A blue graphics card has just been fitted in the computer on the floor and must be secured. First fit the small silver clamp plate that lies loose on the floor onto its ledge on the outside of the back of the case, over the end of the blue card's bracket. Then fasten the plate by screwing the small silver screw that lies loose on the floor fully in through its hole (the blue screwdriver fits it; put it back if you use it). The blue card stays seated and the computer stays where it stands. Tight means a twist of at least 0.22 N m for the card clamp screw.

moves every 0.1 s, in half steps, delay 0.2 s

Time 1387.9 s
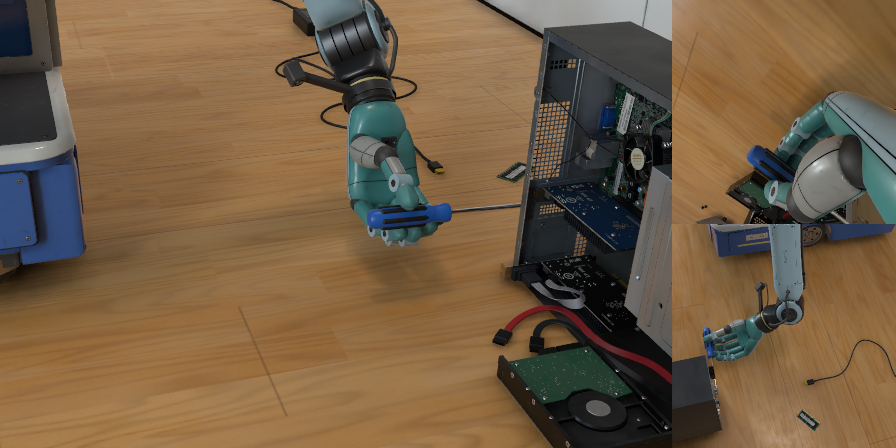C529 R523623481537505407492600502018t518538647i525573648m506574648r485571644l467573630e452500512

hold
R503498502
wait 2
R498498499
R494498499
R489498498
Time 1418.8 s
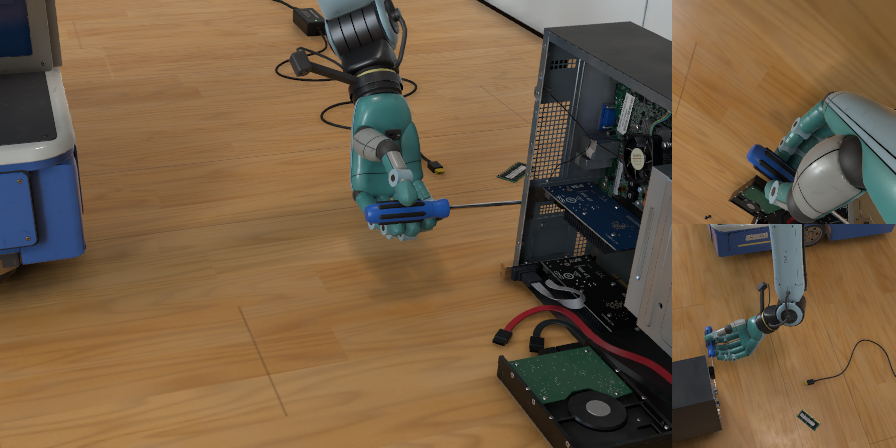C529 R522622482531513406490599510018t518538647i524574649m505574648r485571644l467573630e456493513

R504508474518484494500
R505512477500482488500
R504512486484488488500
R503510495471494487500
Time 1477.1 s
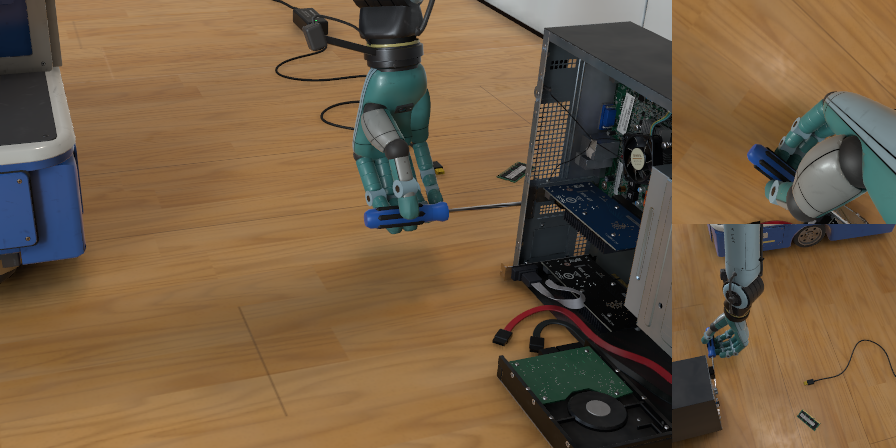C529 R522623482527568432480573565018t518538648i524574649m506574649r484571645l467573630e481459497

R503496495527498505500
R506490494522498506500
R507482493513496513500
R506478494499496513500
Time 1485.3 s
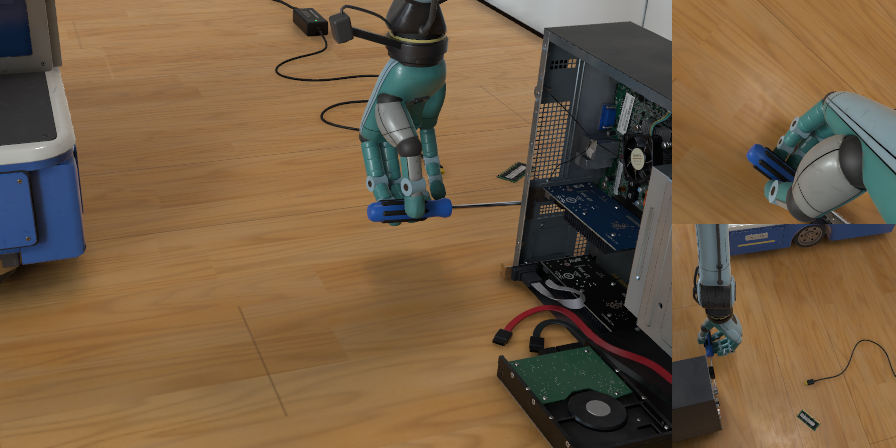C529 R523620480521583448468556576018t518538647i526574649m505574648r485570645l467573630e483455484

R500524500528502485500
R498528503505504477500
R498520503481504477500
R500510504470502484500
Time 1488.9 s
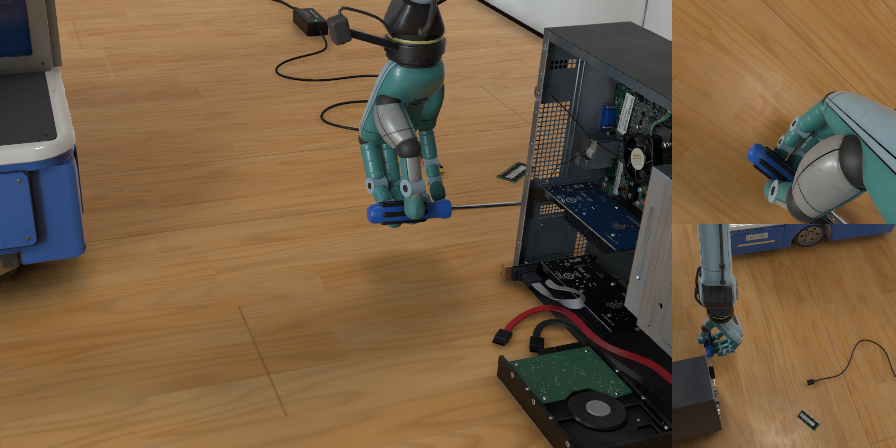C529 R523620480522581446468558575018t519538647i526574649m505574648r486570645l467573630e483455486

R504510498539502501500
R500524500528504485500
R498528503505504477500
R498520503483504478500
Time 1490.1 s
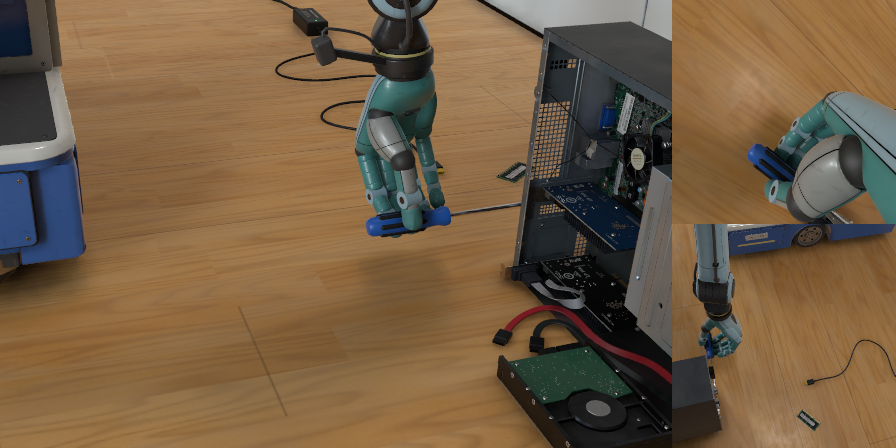C529 R523623480527579445473561574018t519539647i525574649m505574649r485571644l467573630e483456487

R507482493530500521500t498523492m500494498r500496499
R504490493541502518500
R505502496541502506500
R502520501534504490500
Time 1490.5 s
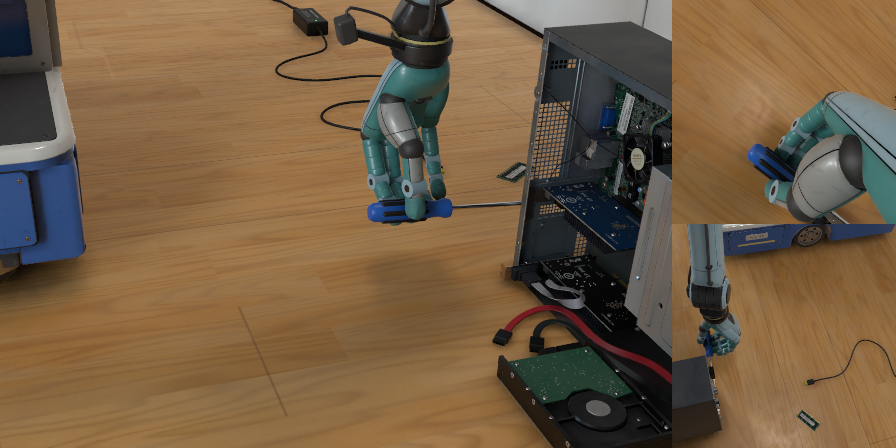C529 R523620479518586453466551579018t518539647i525574649m505574649r485571644l467573630e483455482

R498528503515504479500
R498524503490504478500
R498514503474502481500
R500506504471500487500
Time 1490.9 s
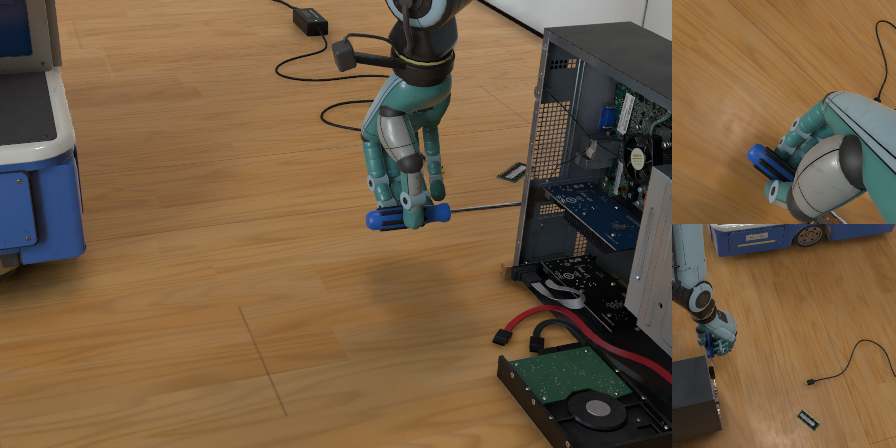C529 R523623480523590462471543585018t518538647i525574649m505574649r485570644l467573630e483457477

R500502504473500490500
R500502504475502491500
R501496506477500495500
R504482505481498507500
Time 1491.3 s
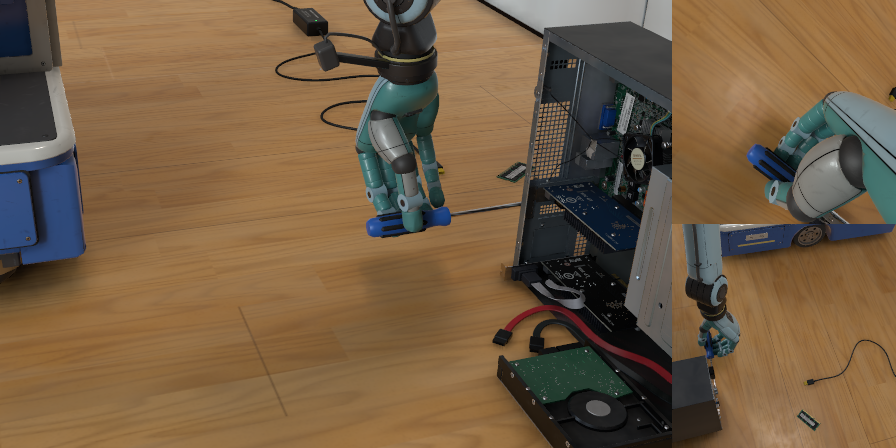C529 R523624480528582449474557578018t518538648i525574649m505574649r485570644l467573630e483456484

R507470500490498517500
R508470495505498522500
R507478493522500521500
R507488493536502518500
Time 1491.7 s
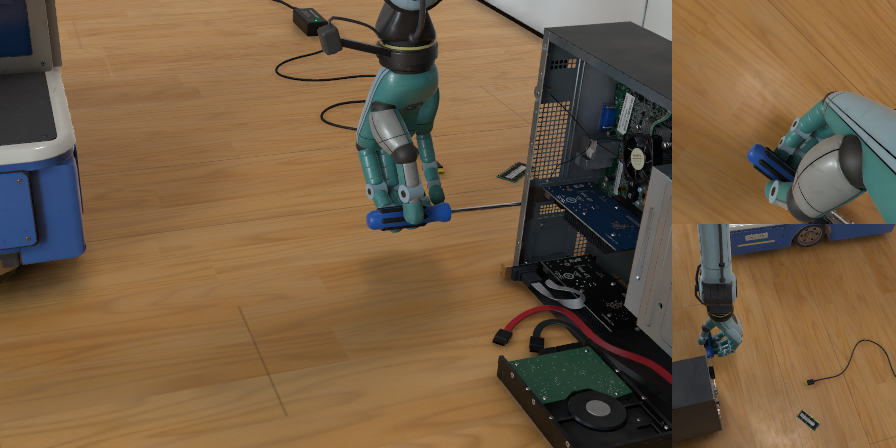C529 R523621480524580444470561574018t518538648i525574649m505574649r485570645l467573630e483455487

R505494491544502513500
R505506489536496503500
R504514486521492492500
R502516489497492486500
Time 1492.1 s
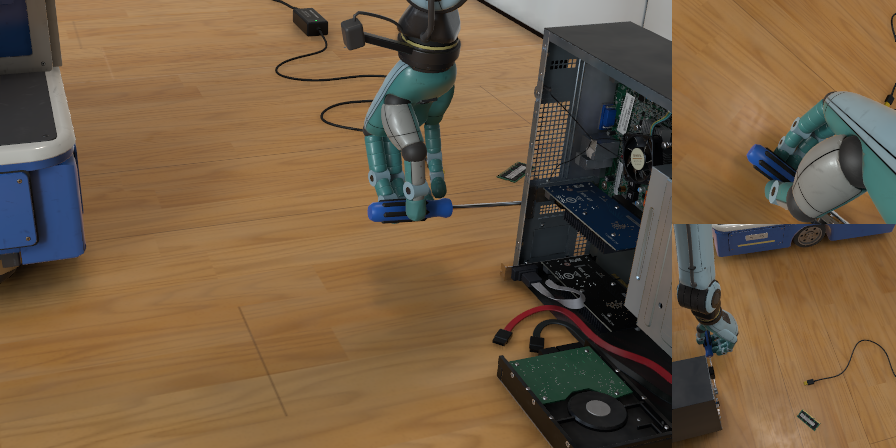C529 R523620479517590460466544583018t518538648i525574649m505574649r485570645l467573630e483456478

R500512496479494485500
R501506503469496486500
R500502504466498486500
R499502509470502488500
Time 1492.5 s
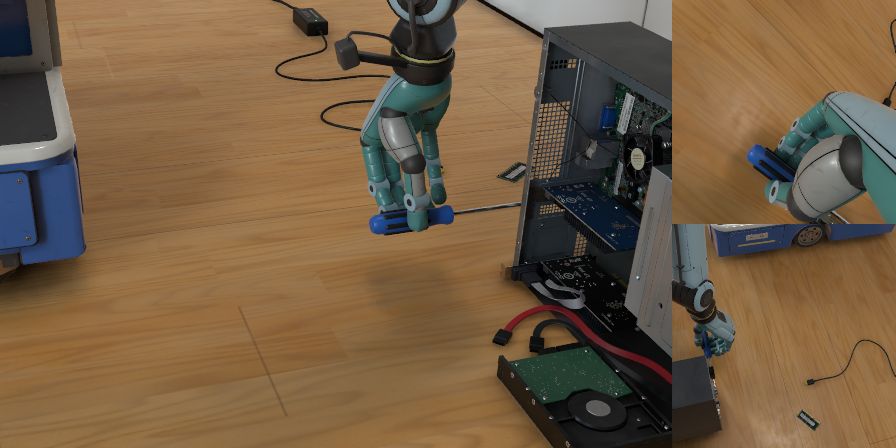C529 R524622478525587456466550580018t518538648i525574649m505574649r485570645l467573630e483456479

R499500516477506491500
R499498521487510494500
R498496518494510499500
hold
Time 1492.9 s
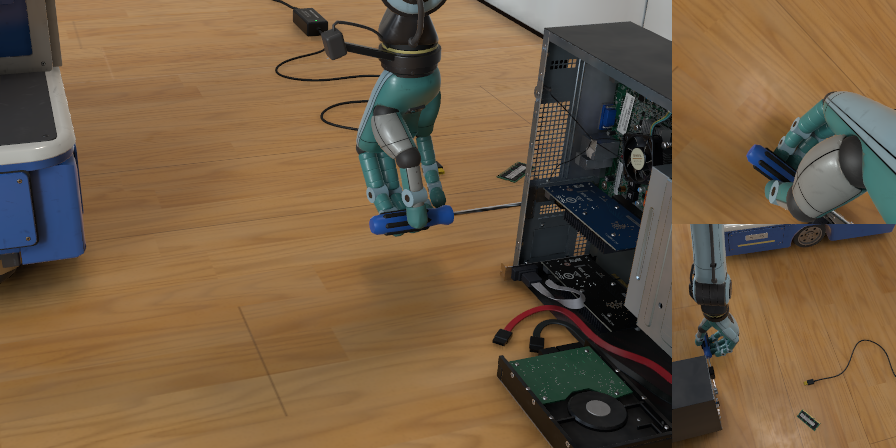C529 R523622479528579445470562573018t518538648i525574649m505574649r485570645l467573630e483456487

R501498506
hold
hold
hold
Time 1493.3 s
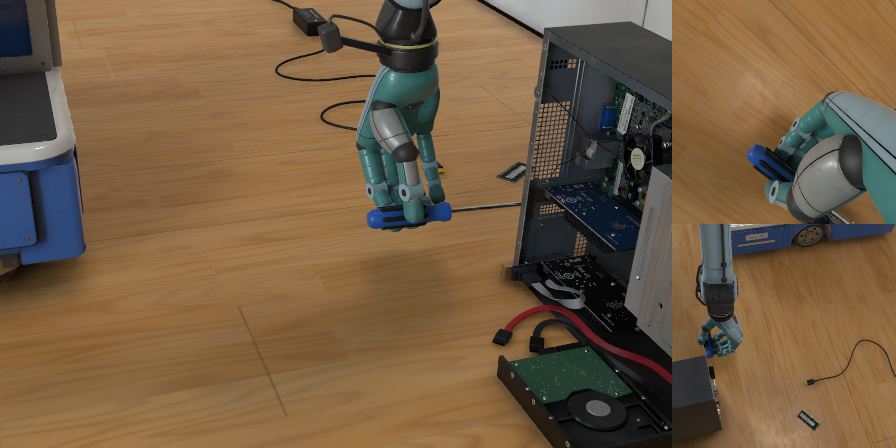C529 R523622480526578443472562573018t518538648i525574649m505574649r485570645l467573630e483456488

R505492496498496503500t499523491m501494497
R505488491500494507500
R506486490510494511500
R506488490524498515500
R505492491535500515500
R504494493543502515500
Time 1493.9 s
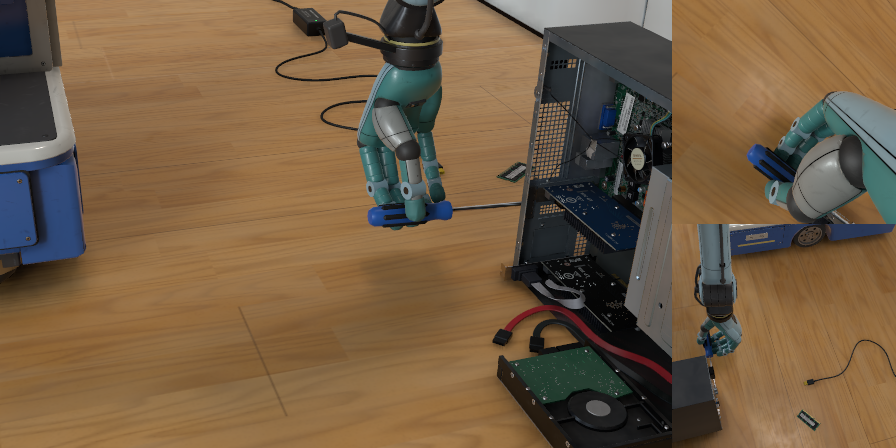C529 R523620479524580445468560573018t518538647i525574649m506574649r485571645l467573630e483455485

R502506504538506503500
R499520513528512489500
R495524516506512483500
R497518512483510482500
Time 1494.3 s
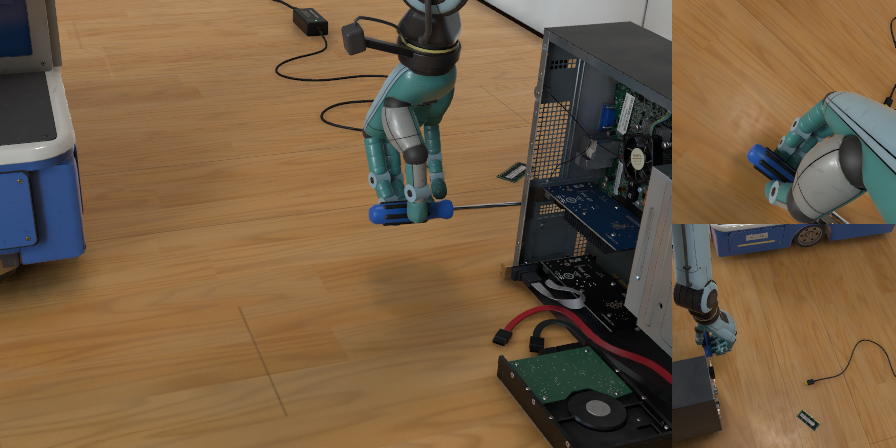C529 R523620479519590461466543584018t518538647i525574649m506574649r485570645l467573630e483456477

R498508508472506485500
R500504507470502488500
R499502506473502490500
R501502506475500491500
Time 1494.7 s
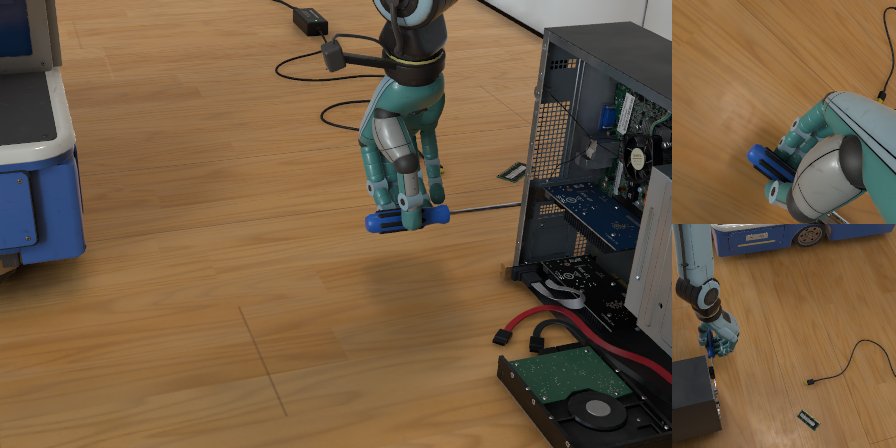C529 R523623480524586455474551582018t518538647i525574649m506574649r485570645l467573630e483456482

R504492500479496499500
R507478493485488509500
R508474486498488518500
R507478485515492518500
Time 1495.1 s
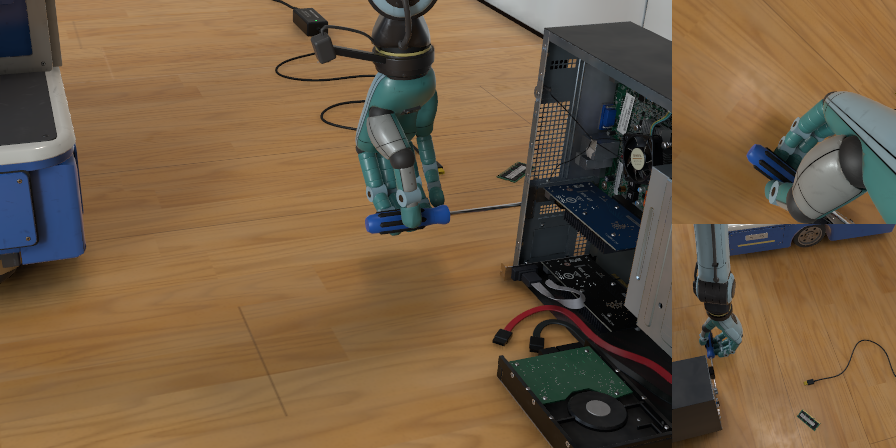C529 R523623480527579445475561575018t518538647i525574649m506574649r485570645l467573630e483456488

R507486488529496518500
R506492490540500515500
R503500499540504508500
R500516512534510495500
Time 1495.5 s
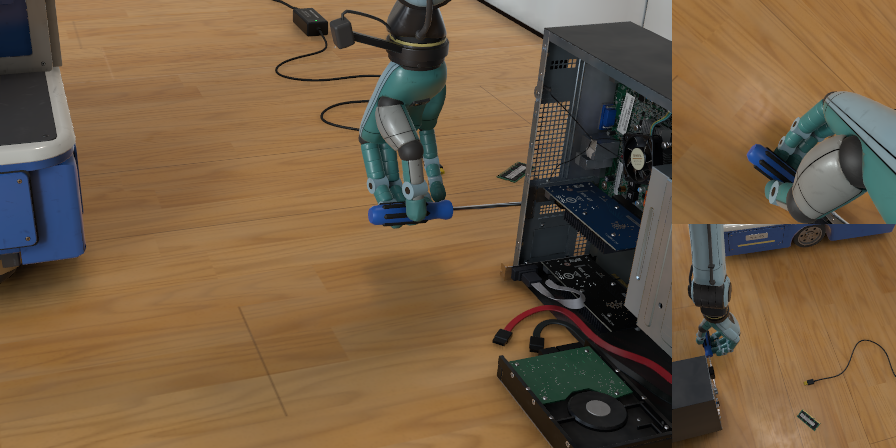C529 R523620478521584451466554577018t518538647i525574649m506574649r485570645l467573630e483455481

R495522516514512485500
R496520514490510482500
R496512510473506483500
R499506506470504488500
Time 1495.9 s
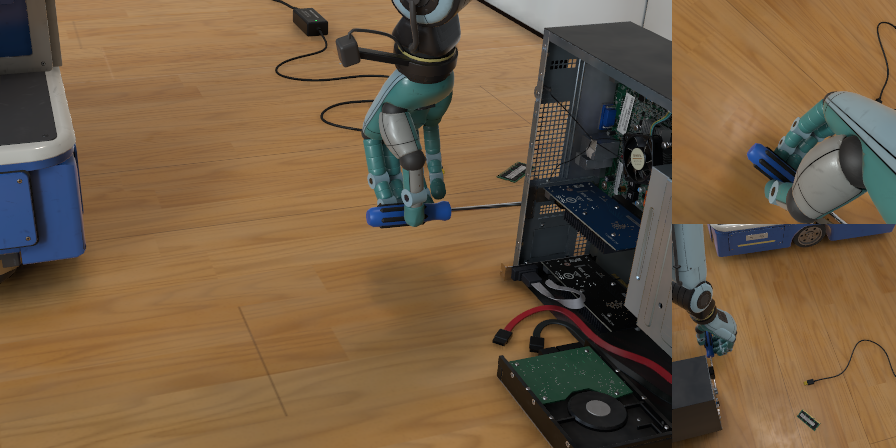C529 R523622480521591463470542586018t518538647i525574649m506574649r485570644l467573630e483457477

R499502506471502489500
R500502504475502491500t500523492m499494498
R502496504479498496500
R506484494484490507500
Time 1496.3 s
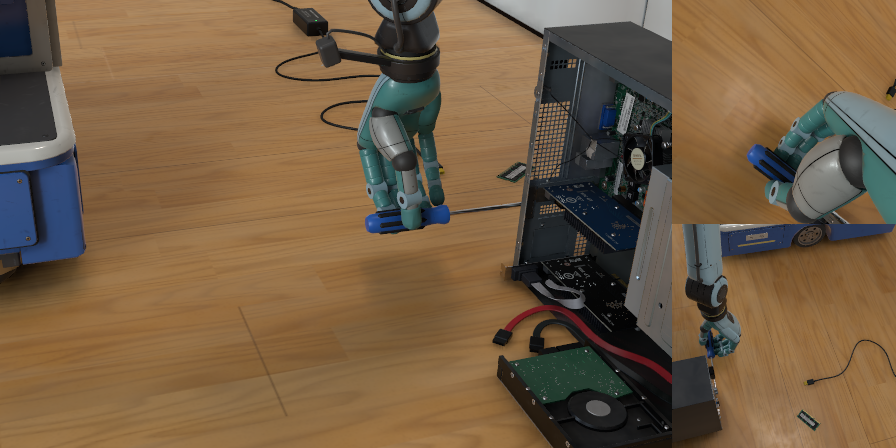C529 R523623480525582449475556579018t518538647i525574649m506574649r485571645l467573630e483456485

R508474486493488515500
R508476484510490518500
R506482487524496517500
R506490490537500516500
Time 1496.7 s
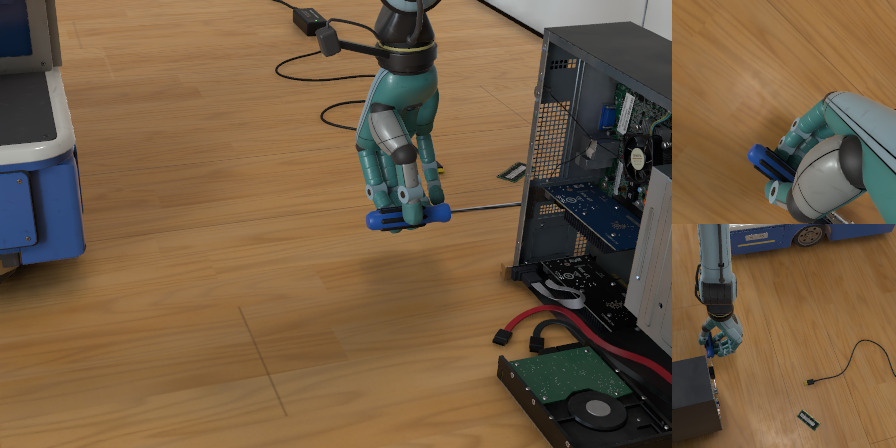C529 R523621479525579445470561573018t518538647i525574649m505574649r485570645l467573630e483455486

R505494496541504514500
R502498508531510507500
R498502518516516501500
R497504520491514495500
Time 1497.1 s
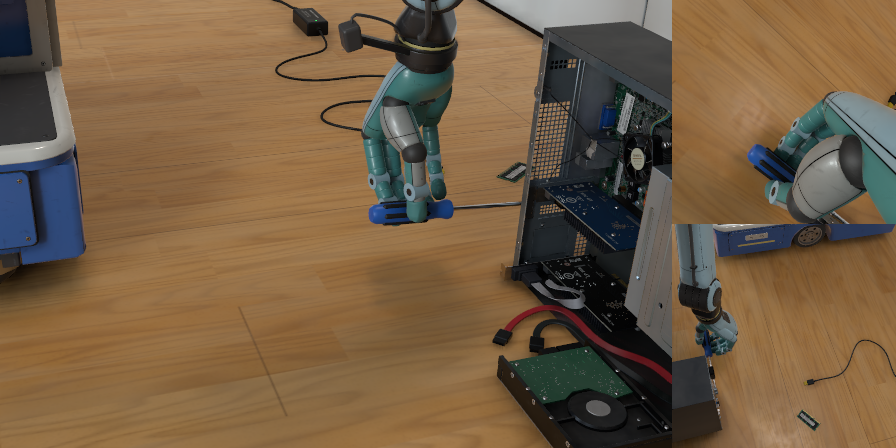C529 R523620479518589459465545582018t518538647i525574649m505574649r485570645l467573630e483456477

R498504515475508491500
R498504511464502490500
R499504509461500488500
R501506503471496487500
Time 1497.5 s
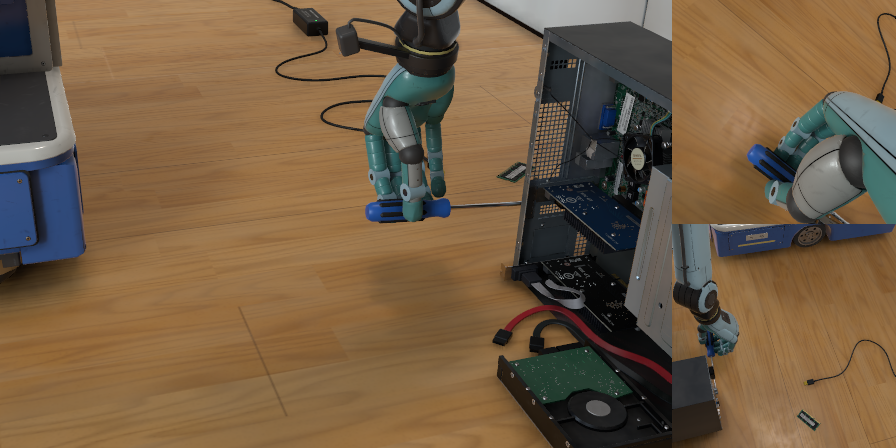C529 R523621481517588455471548583018t518538647i525574649m505574649r485570645l467573630e483455482

R502508497482492487500
R501506494492492490500
hold
R503500499499496497500
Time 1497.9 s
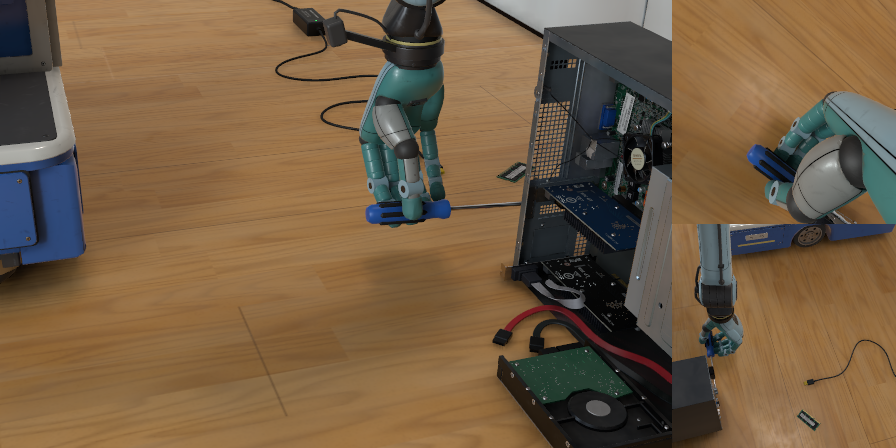C529 R523621480524579443473562574018t518538647i525574649m505574649r485571645l467573630e483456488

R503500499
hold
hold
hold
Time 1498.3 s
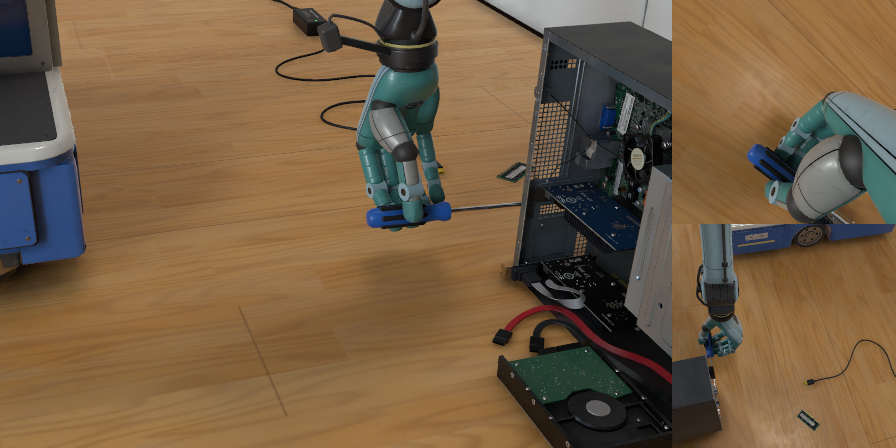C529 R523622480526578443472562573018t518538647i525574649m505574649r485570645l467573630e483456488

R498498499
R494500499
hold
R494500499
hold
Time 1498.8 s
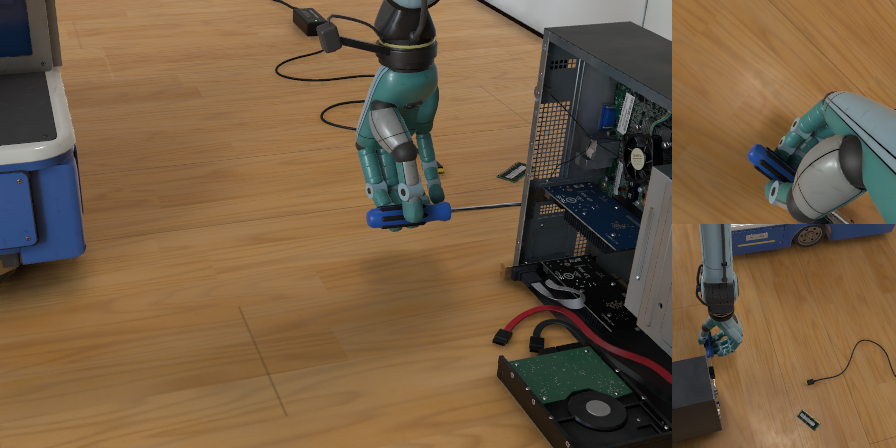C529 R523622480526578443472562573018t518538647i525574649m505574649r485570645l467573630e483455488

hold
hold
hold
R499498497510500504500
R500496496517500506500m501493497r501495498
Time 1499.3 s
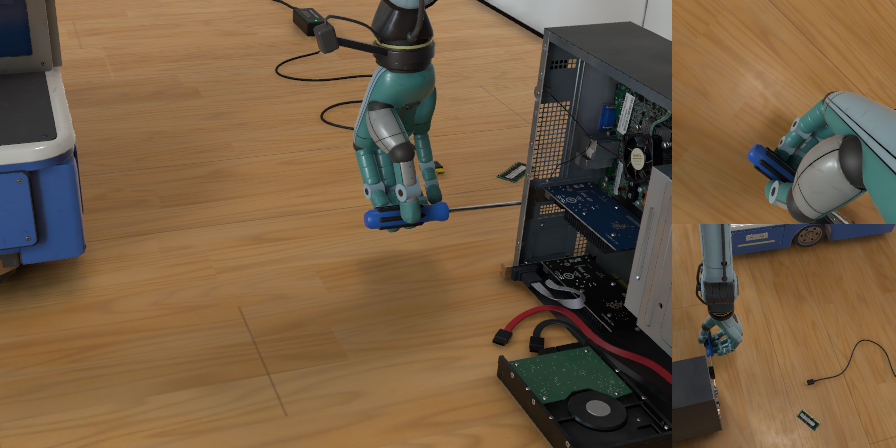C529 R522622480526578443472562573018t518538647i525574649m505574649r485570645l467573630e483455488

R501496494526500507500
R503496495530500509500
R505496496526500507500
R506498499518500504500
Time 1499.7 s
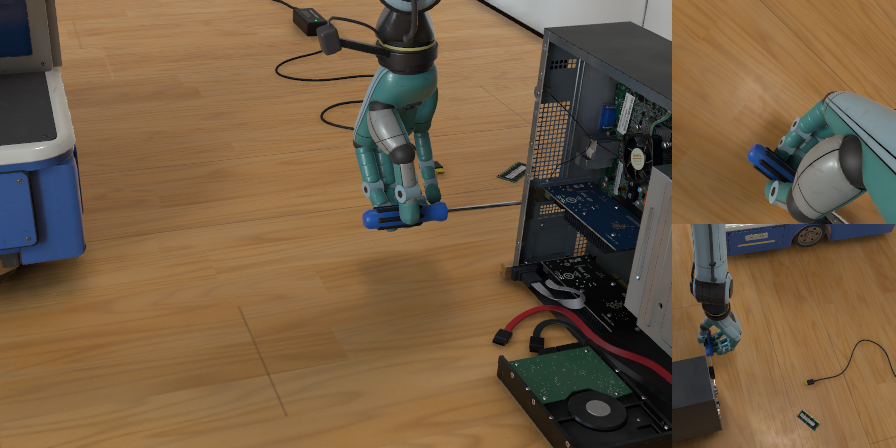C529 R522621479524583450470555578018t518538647i525574649m506574649r485570644l467573630e483455483

R503498499
hold
hold
hold
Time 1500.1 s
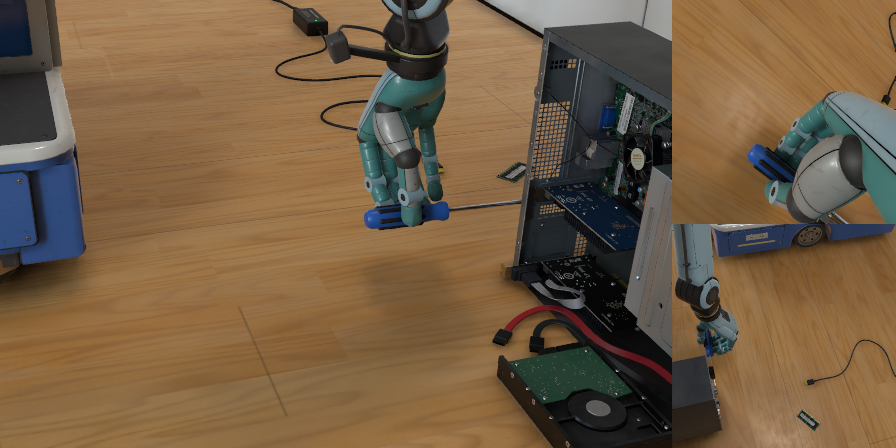C529 R522621479522588458469547583018t518538647i525574649m506574649r485570644l467573630e483455479

R502500501
hold
hold
hold
R502500501
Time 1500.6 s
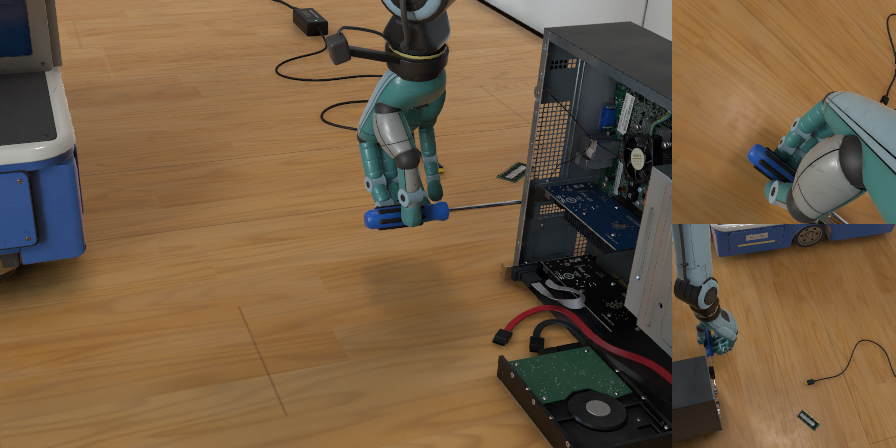C529 R522622479522588458469547583018t518538647i525574649m506574649r485570644l467573630e483455479

R501502503
hold
hold
hold
hold
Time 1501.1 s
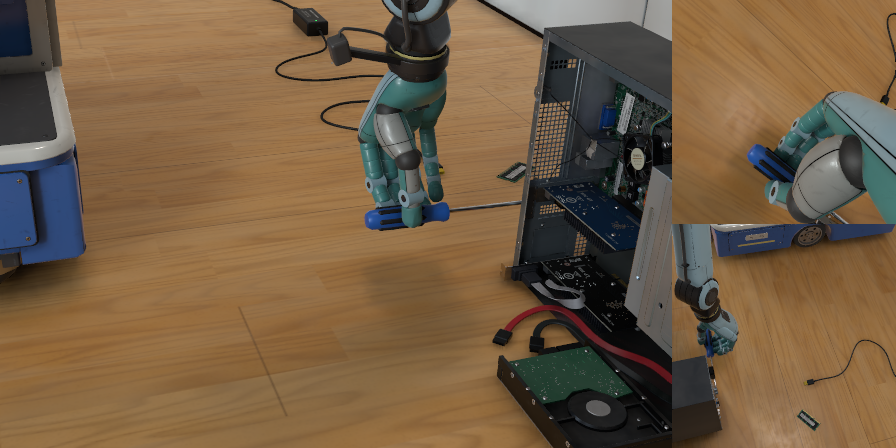C529 R523622480522588458469547583018t518538647i525574649m506574649r485570644l467573630e483456479

R502498501
R503498502
R508498502
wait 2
Ri499485495r500497499
hold
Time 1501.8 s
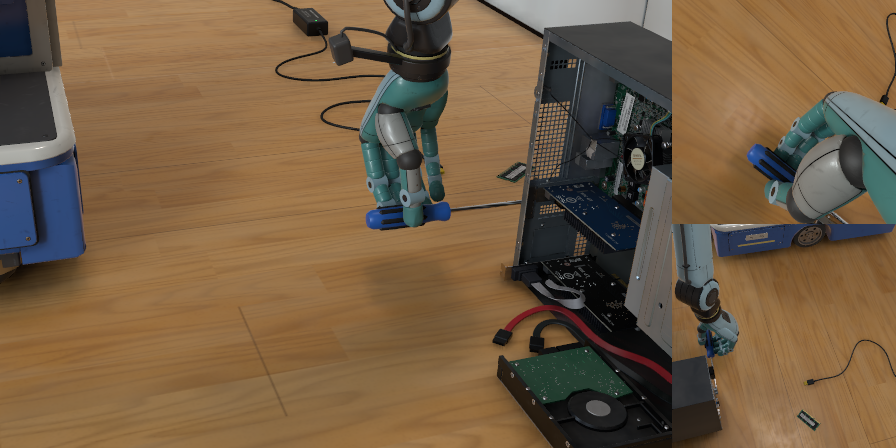C529 R523622480521588459469546583018t518538647i525574649m506574649r485570644l467573630e483456479

hold
R507498493501494498500
R508498484503490499500
R509496482514488504500
R509496485527492510500
R508494486538496514500
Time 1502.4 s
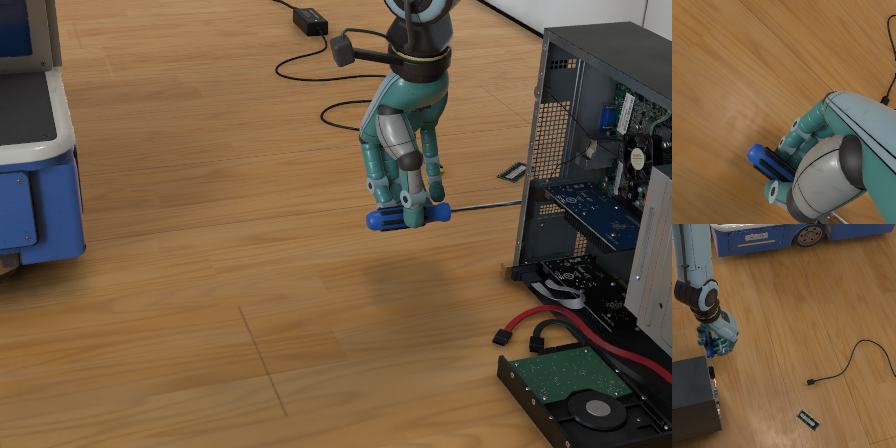C529 R523622479523589460466546582018t518538647i525574649m506574649r485570644l467573630e483456477

R507494493541500514500
R503492507533512511500
R500490523516522508500
R499494528494520501500
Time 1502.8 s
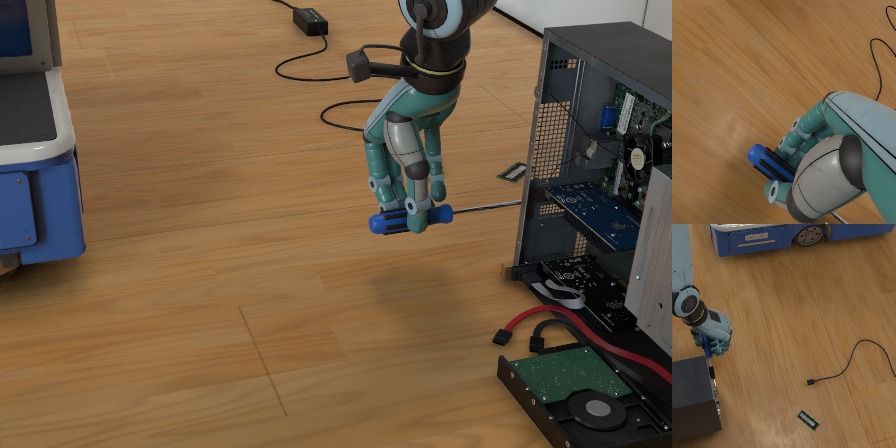C529 R524622478517596477462528588018t518538647i525574649m506574649r485570644l467573630e482460468

R500496523474514496500
R499500516461506490500
R502500508458500488500
R506502494468490487500
